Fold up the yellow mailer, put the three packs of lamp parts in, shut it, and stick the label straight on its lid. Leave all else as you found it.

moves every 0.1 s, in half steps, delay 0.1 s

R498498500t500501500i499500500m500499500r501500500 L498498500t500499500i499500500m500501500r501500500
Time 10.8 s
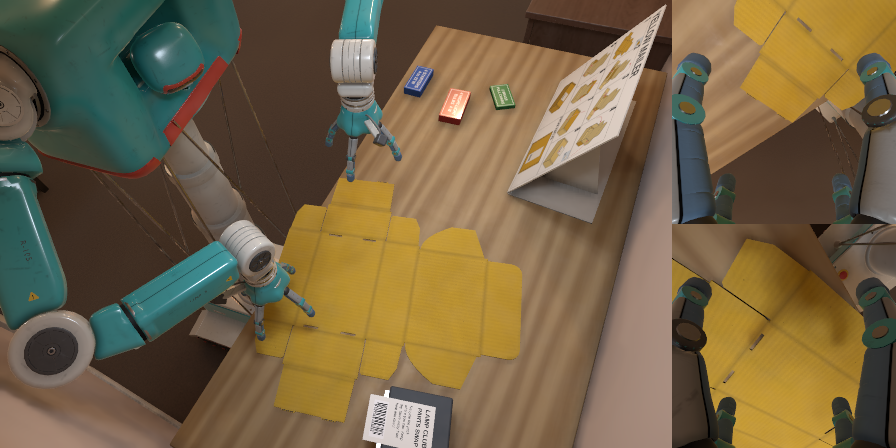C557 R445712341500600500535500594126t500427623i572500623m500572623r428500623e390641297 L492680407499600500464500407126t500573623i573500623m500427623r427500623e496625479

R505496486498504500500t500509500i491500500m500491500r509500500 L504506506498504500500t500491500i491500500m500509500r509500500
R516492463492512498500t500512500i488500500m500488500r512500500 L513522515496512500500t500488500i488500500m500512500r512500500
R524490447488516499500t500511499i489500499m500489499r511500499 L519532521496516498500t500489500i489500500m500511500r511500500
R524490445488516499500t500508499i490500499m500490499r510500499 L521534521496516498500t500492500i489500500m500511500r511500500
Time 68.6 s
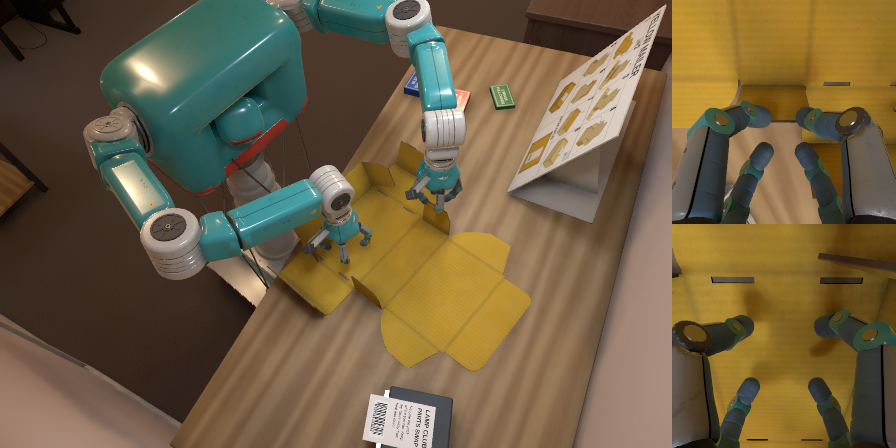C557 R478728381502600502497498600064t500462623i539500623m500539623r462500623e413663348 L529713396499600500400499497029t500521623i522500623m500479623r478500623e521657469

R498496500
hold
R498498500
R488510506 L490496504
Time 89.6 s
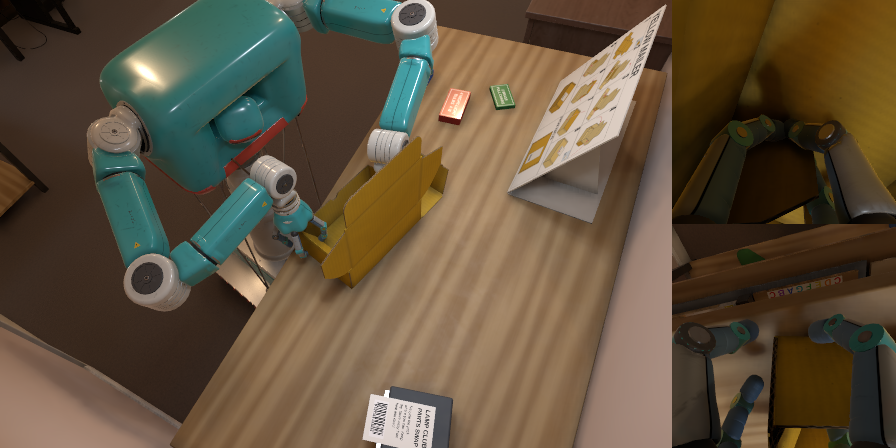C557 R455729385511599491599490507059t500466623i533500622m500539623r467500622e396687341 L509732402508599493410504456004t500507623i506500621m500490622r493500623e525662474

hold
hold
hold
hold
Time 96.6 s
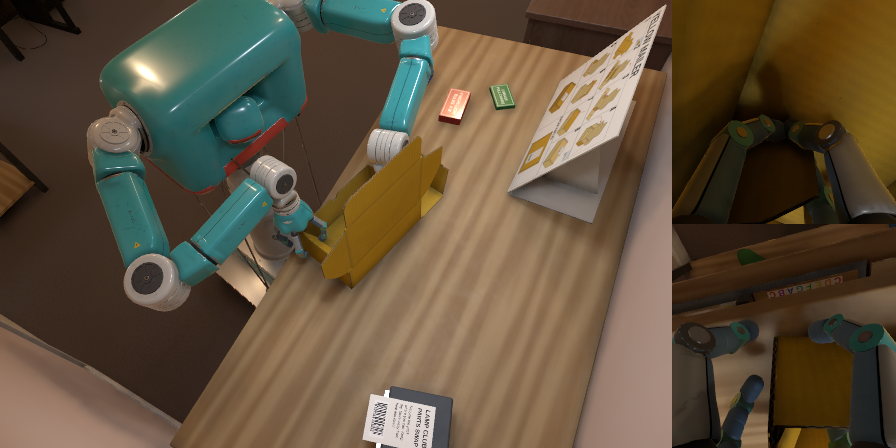C557 R455729385511599491599490507059t500466623i533500622m500539623r467500622e396687341 L509732402508599493410504456004t500507623i506500621m500490622r493500623e525662474

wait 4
R500502498 L498518502t500488493i485500491m500518490r517500489
R502502500 L498514502t500496498i495500498m500505498r505500497
Lt500501500i501500500m500499500r499500500
Lt500502500i502500500m500498500r498500500
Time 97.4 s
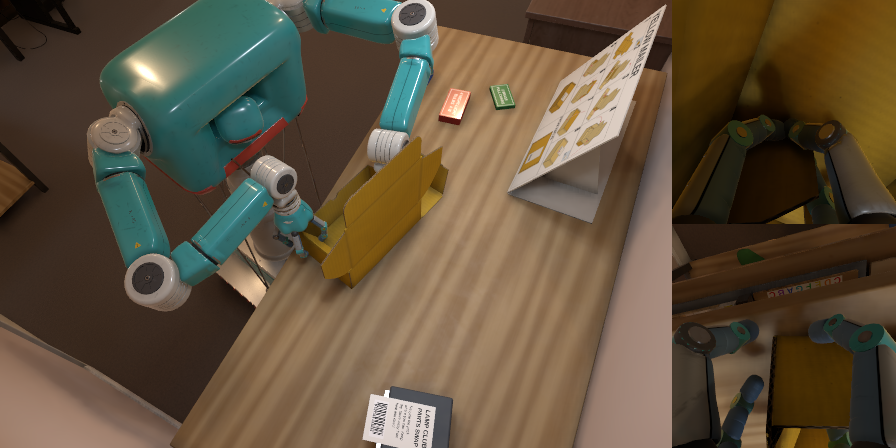C557 R455729385511599491599490507058t500466623i533500622m500538623r467500622e397687341 L509732402508599493410504456004t500508623i507500621m500490622r493500623e525662474

Lt500504500i503500500m500496500r497500500
Lt500506500i504500500m500495500r495500500
Lt500507501i506500501m500494501r493500501
Lt500508502i506500501m500494501r492500502
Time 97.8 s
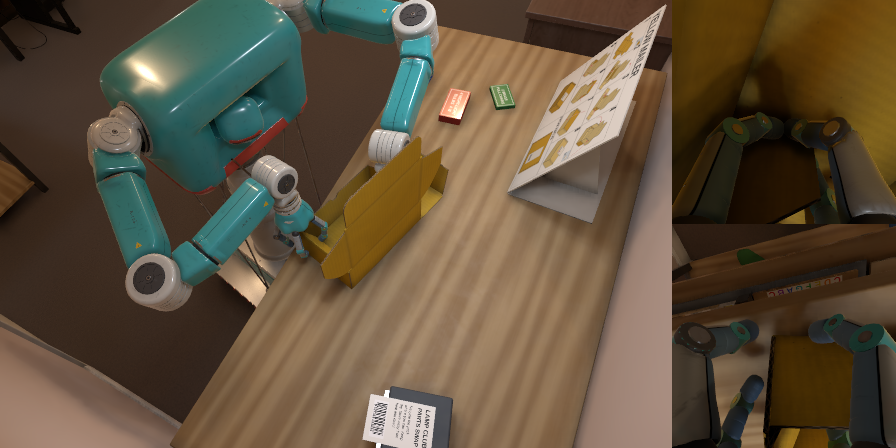C557 R455729385511599491599490507057t500466623i533500622m500537623r467500622e397687342 L509733402507599493410503457009t500509622i510500622m500487622r491500622e525662474

Rm500495499 Lt500508502i503500501r491500502
L498508502t500508503m500495502r491500503
Lt500506503m500499502r493500503
Lt500501501i496500498m500502499r500500501
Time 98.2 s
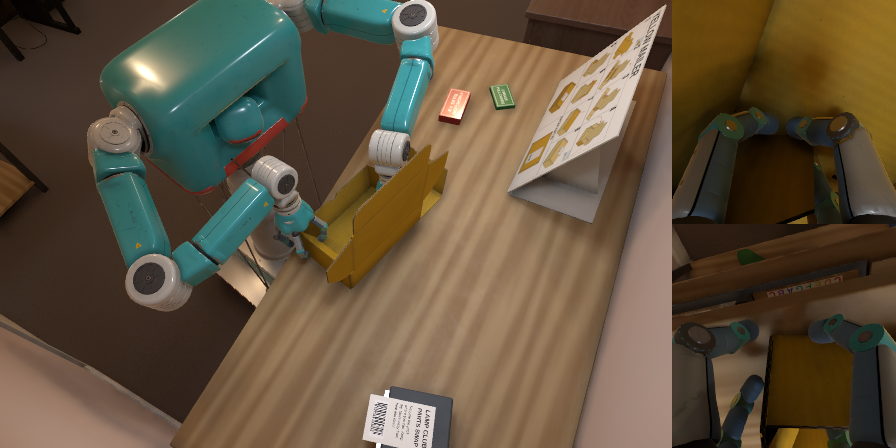C557 R455729385511599491599490507056t500466623i533500622m500536622r467500622e397687342 L509733402507600493410503457014t500512621i514500622m500484622r489500621e525662474

Lt500494498i488500494m500511495r510500496
Lt500488494i480500488m500518489r518500490
L500508502t500489494m500517490r517500490
Lt500493496i489500493m500511494r512500493
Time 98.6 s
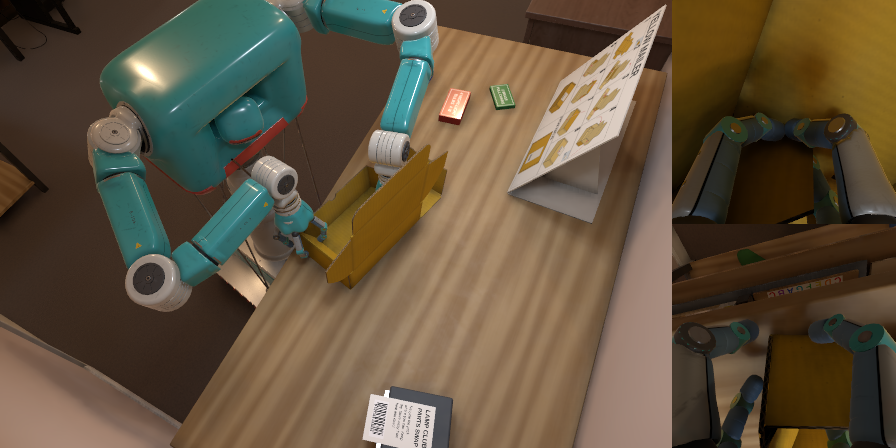C557 R455729385511599491599490507055t500466623i533500622m500535622r467500622e397687341 L509733402506600493410503457006t500509620i508500619m500490620r492500620e525663474

Lt500495498i492500496m500507497r509500495
Lt500497499i494500497m500505498r507500496
R500500500 Lt500498499i495500497m500504498r505500497
Lt500499500i497500498m500503499r504500498
Lt500500501i498500499m500501499r503500498
Li499500500r502500499
Lt500501501i499500500m500500499
Lm500500501r501500499
Lt500502501i501500500m500499501r501500500
hold
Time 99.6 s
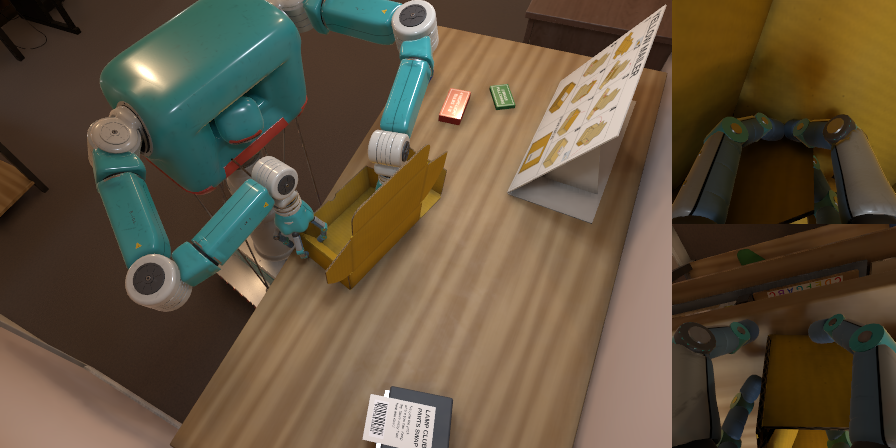C557 R455729385510599491599490507055t500466623i533500622m500534622r467500622e397687342 L509733402506600493410503457007t500509620i509500620m500489620r490500620e525663474

Lt500502501r501500500
hold
Li499500500
Lt500500501i497500499m500502499r502500499
Li496500498m500503498r503500498
hold
Li498500499m500501499r502500499
Lt500501500i499500499
hold
Lm500501500
Lt500498500i495500498m500504499r505500498
Lt500495498i490500495m500509496r510500495
Lt500494497i490500494m500510495r511500494
Lt500496498i492500495m500507496r508500495
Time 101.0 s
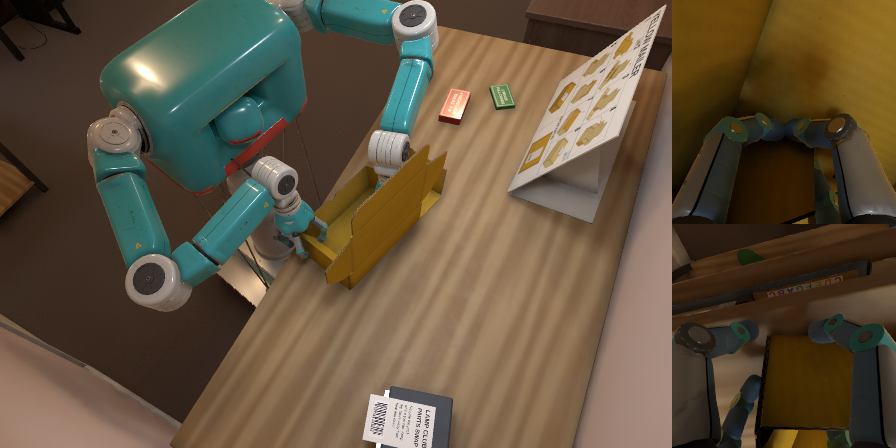C557 R455729385510599491599490507055t500466623i533500622m500534622r467500622e397687342 L509733402506600493410502457006t500509620i508500620m500490620r492500620e525663474

Lt500497499i494500497m500504498r506500497
Lt500498499i495500497r505500497
Lt500498500m500503498
Lt500499500i496500498r505500498
hold
Lm500503499r504500498
Li496500498m500502499
Li497500498r503500498
Lt500500501
Li498500499r503500499
Lm500502499
hold
Lt500501501i498500499m500501500r502500499
Lt500502501i499500499m500499500r501500499
hold
Lt500503501i501500500m500499500r501500500
Lt500501501i498500499m500501500r503500499
Lt500498500i494500497m500506498r506500497
Lt500496498i491500495m500509495r509500495
Lm500507496
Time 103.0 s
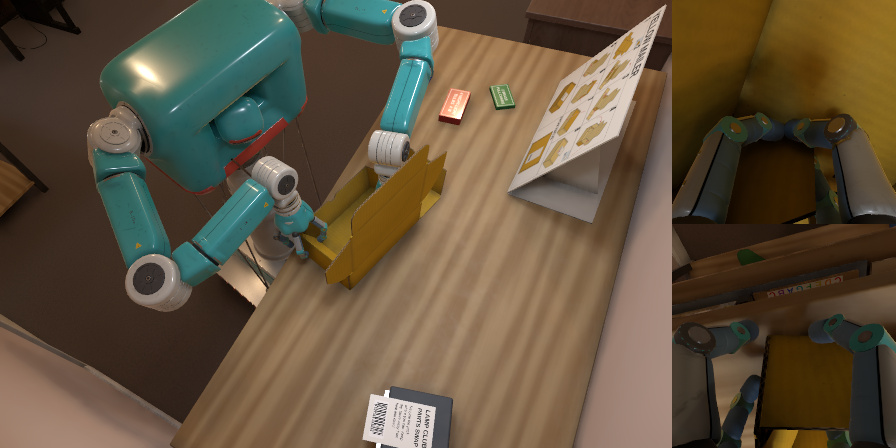C557 R455729385510599491599490507055t500466623i533500622m500534622r467500622e397687342 L509733402506600493410502457007t500510620i508500620m500489620r491500620e525663474

Lt500498499i494500497m500505497r506500497
Li495500497m500504498
Li494500497m500505498r506500497
Lt500497499m500505497r507500496
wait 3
Lm500505498
hold
Lr506500497
L496500500494484494500t500499500i497500499m500502499r503500499
R500498500 L486494497479462485500t500501500i501500500m500500499r499500500
R502498500 L482482495477462485500t500502500i501500500m500498500r498500500
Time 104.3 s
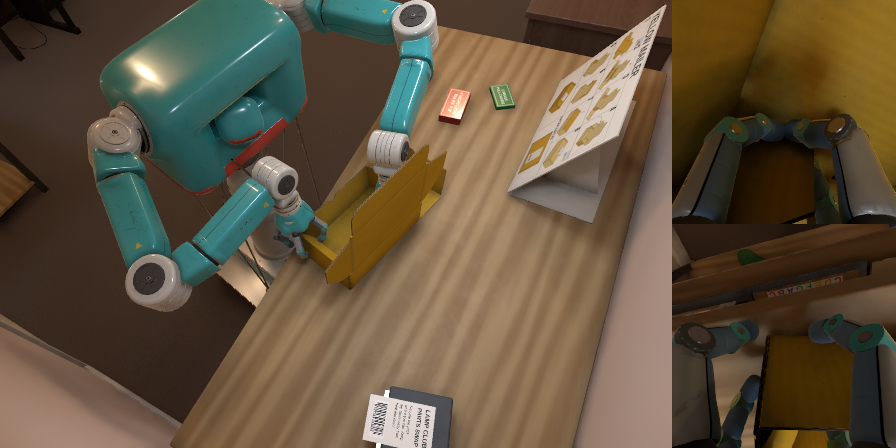C557 R455729385510599491599490507055t500466623i533500622m500534622r467500622e397687342 L509733402508599491412503453006t500509620i508500620m500490620r491500620e525662474

Rt500507499i492500499m500491499r508500499 L488468497488480493500i501500499
R500498502t500508498i491500498m500490498r510500498 L498444498496494498500
Rt500507498i491500498m500489498r511500498e500502500 L500416500t500503502i503500502m500496502r495500502e498450510
Rt500496501i505500502m500501501r500500501 L488404497494504504500i500500501m500499501r500500501e499448512
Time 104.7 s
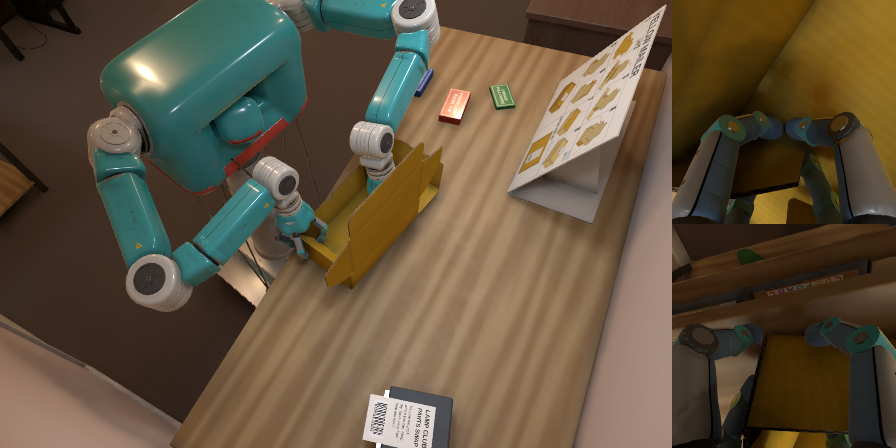C557 R456729385510599491599490507047t500471622i528500621m500532622r468500622e397687342 L507727401518597483422503438010t500511620i511500620m500488620r489500620e525657475

Rt500494502r498500501 L467412487484510511500t500497499i493500497m500507497r508500497e503462518
Rm500502501r498500501 L449434480469520521500t500490495i485500491m500515492r516500491
Rm500501501r499500501 L437460473453532532500i486500491m500515492r515500491
L432476463444540538500t500503504i504500505m500496505r496500505
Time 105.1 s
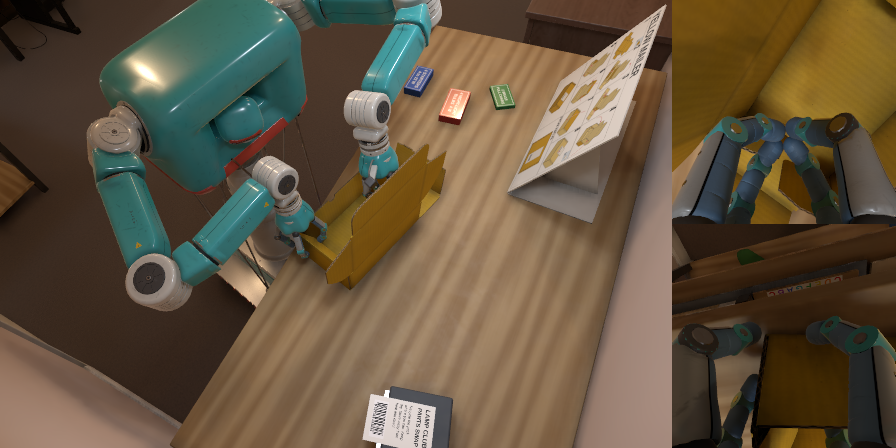C557 R455729385510599491599490507052t500468623i532500623m500533623r467500623e397686342 L500709398508595470417489445005t500509620i506500618m500492619r493500619e526649480

L432488453440540541500t500502504m500496505r496500505
Rr501500500 L434494445438540541500t500500503i503500504m500498504r497500504
L440500442440540539500t500498499i498500499m500503499r502500499
L443504440440538539500t500492496i488500494m500512494r512500494e480652491
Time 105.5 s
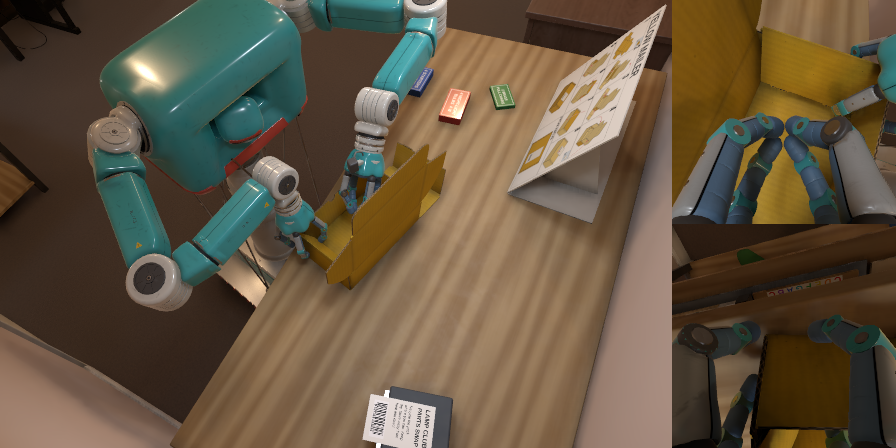C557 R456729385510599491599490507053t500468623i533500623m500534624r466500624e397687342 L485705387468570436416448485009t500511623i510500623m500488623r490500623e531666487

Rm500498499r502500499 L445506440443536536500t500499500i500500501m500501500r500500501e445692476
L448508442451530530500t500501501e412682460
L441510438467520519500i502500501m500499501r498500501e410614446
Rm500497500 L444512446480510509500
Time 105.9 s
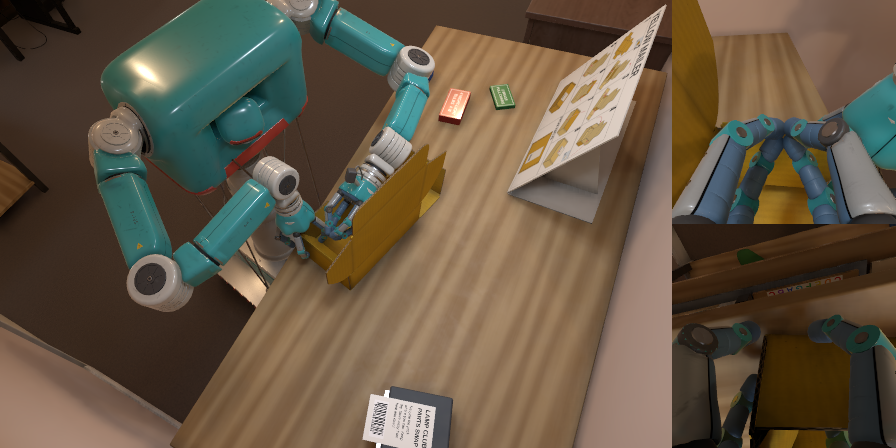C557 R456729385510599491599490507053t500467623i533500623m500534623r466500623e397687342 L473706373436528428435430530006t500509623i508500623m500490623r492500623e521702482

L467516471492504502500
Rr502500499 L492518492
Rr503500499 L498518502500500500500
Rm500497499 L498518502
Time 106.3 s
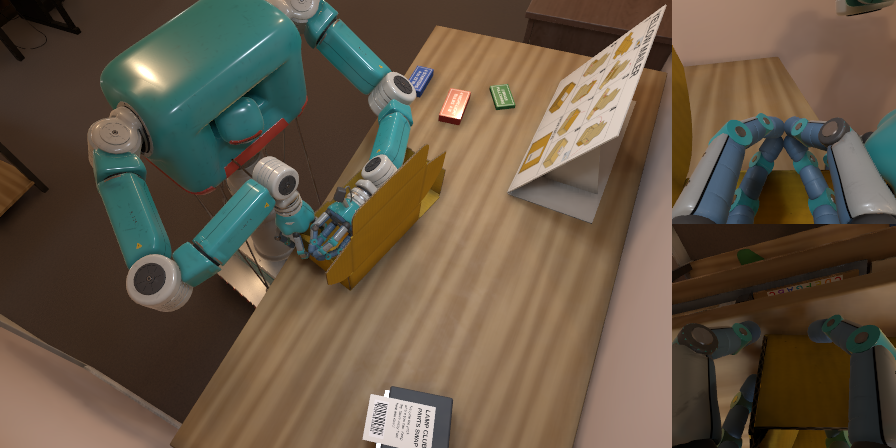C557 R456729385510599491599490507053t500467623i533500623m500534623r466500623e397687342 L465709366432519429440431540005t500510623i509500623m500491623r491500623e511709475

L498518502
Rm500496499 Lr498500501
Lm500498501r497500501
Rr504500499
Lm500497501
Lr496500501
Rt500506500i493500500m500499500r501500500 Lr496500502
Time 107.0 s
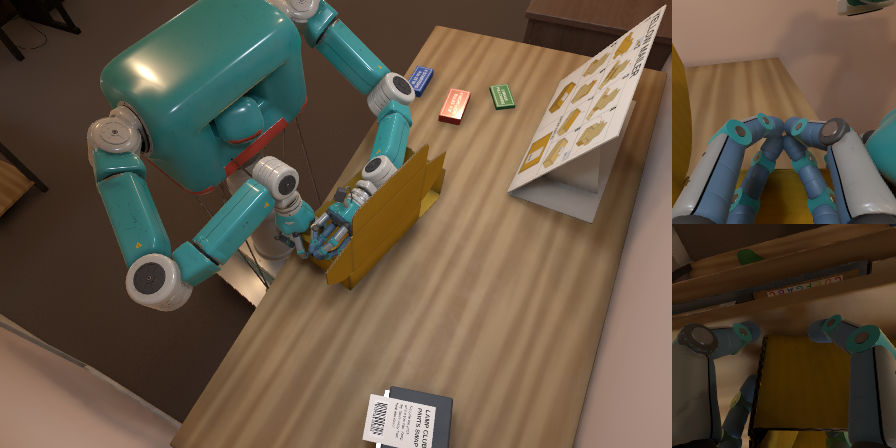C557 R456729385510599491599490507053t500467623i533500623m500534623r466500623e397687342 L465709366432518429440431540004t500510623i509500623m500492623r493500622e511710475

R498498498t500508500i492500500m500498500r502500500 L498518502r495500502
R496498496t500508498i487500496m500486496r514500496 Lm500496502
R496498496t500514493i477500488m500471488r528500488 L500518502r495500502
R496498496t500521488i469500480m500460478r538500479 L500520504
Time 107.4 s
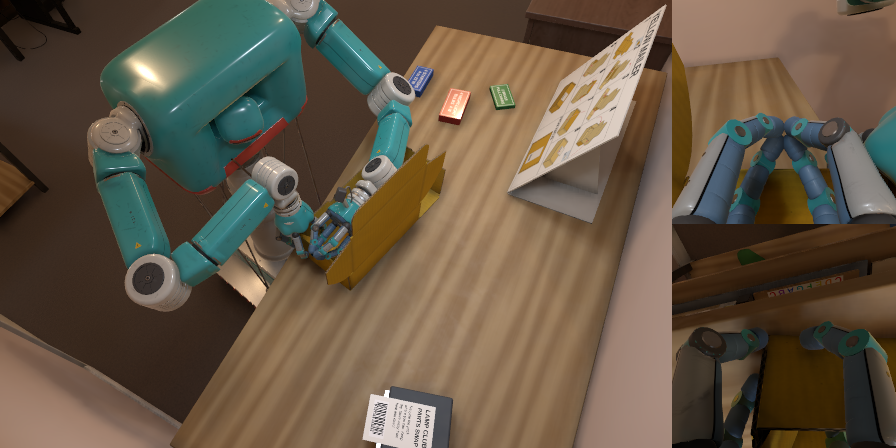C557 R455729384510599491599490507042t500476622i522500621m500531623r470500622e396687341 L465709366432518429440431540004t500510623i509500623m500492623r492500623e511710475

R494498496t500517490i477500485m500466480 Lm500496502r494500502
R494496496t500509495i480500488m500476486r532500482 Lm500495502
R500494496t500505497i483500490m500483490r528500483
R502494496t500503498m500488493r526500484 Lr493500503
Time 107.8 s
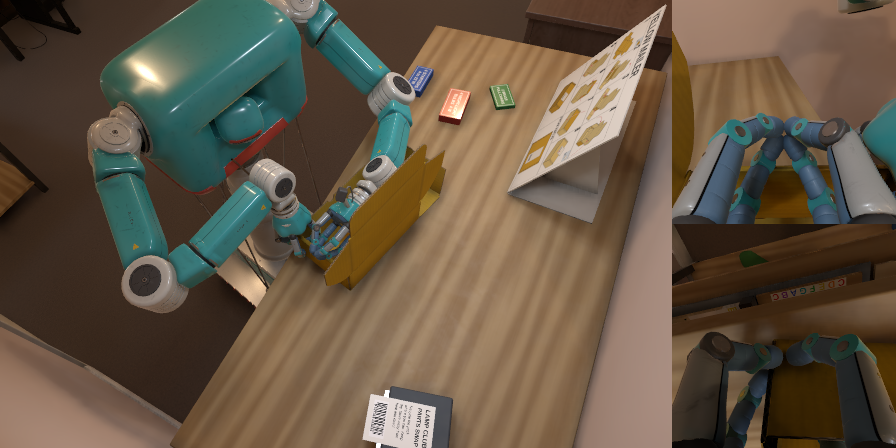C557 R454730384510599491599491507007t500489615i512500616m500510615r479500620e395687341 L466710366432518429440431540004t500510623i509500623m500492623r493500622e511710476

R502494496i485500490 Lm500495502
Lm500494502
Lr492500503
hold
hold
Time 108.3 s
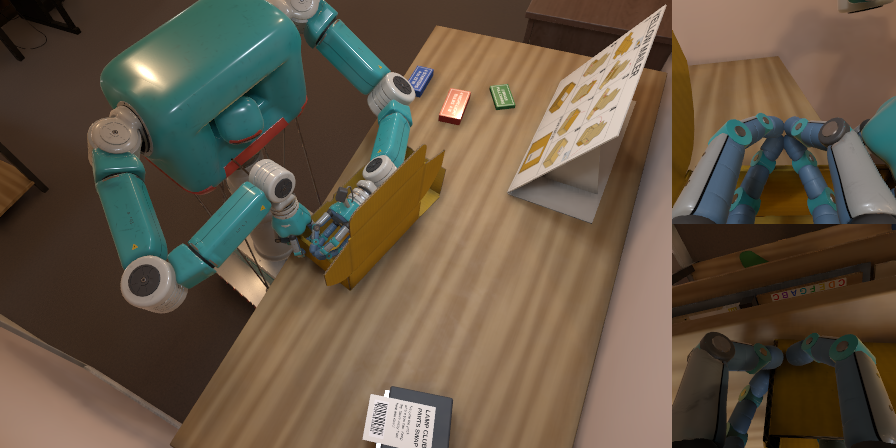C557 R453730384510599491599491507006t500490615i512500616m500509615r480500620e395687341 L466710366432518429440431540004t500510623i509500623m500492623r492500623e511710476

R502494496t500501500i488500493m500491495r522500488
R500494494t500497502i493500496m500497498r516500492 L498516500m500493502r491500503
Rt500494503i497500498m500501500r512500494 L498520502
R500496494t500493503i499500500m500503501r508500496 L498524502
Rt500493503i502500501m500505502r505500497 L498528502
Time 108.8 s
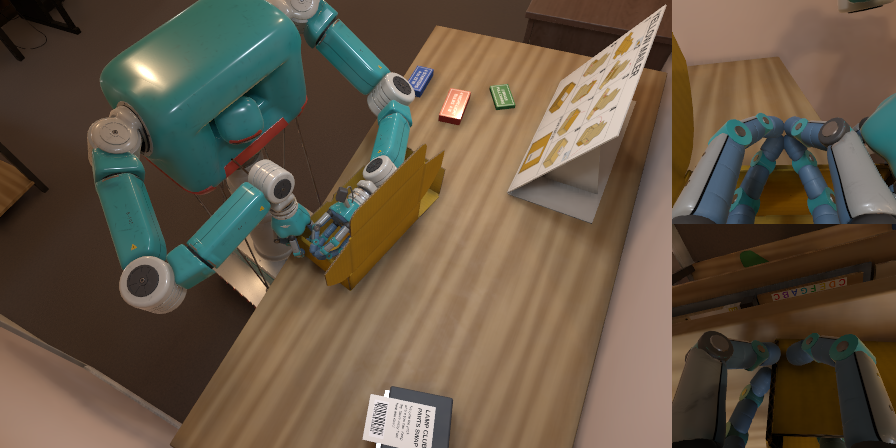C557 R453730383510599491599491507012t500486617i512500617m500511616r481500619e394687340 L466710366432518429440431540004t500510623i509500623m500492623r492500623e511710476

Rt500495502i503500501m500505502r503500498 L498532502m500492502r490500503
R500500498t500504501i496500500m500497501r508500498
R500504498t500505500i496500500m500496500r507500499 L500532504m500491503r489500503
R502506498t500504500m500497500r506500499 L500532504
